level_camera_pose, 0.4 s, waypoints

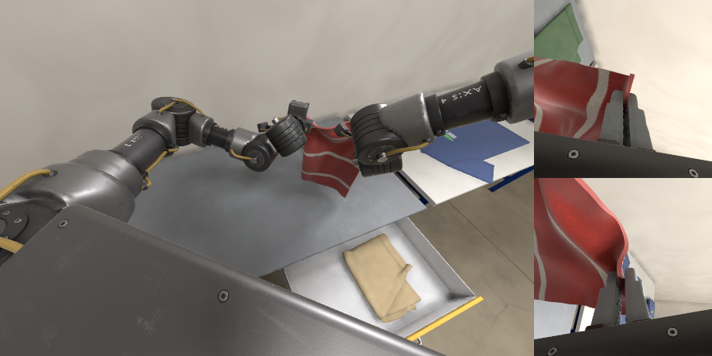R 297 373 447, 32 38 87, 12 -93 35, 7. L 110 373 515, 31 37 87, 13 -93 35, 3. Base. Head 20 54. Camera 1626, 0 81 59, 100 0 0
R574593362532538587512407535007 L527593379531537587513407535003 B500500500 E500500

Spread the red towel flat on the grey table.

R575594363532538587513408536008 L528594380531538587513407535001 B501500627 E499500
